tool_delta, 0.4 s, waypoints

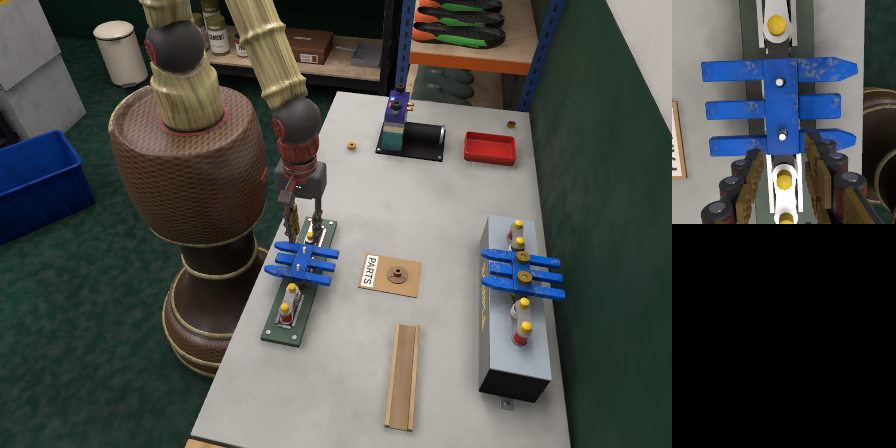R -69 719 677, 0 100 -1, -98 0 22, 35. Base. Camera 1623, 0 72 70, 100 0 0

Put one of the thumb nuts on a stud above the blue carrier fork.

R351497502500499500509 B500500500
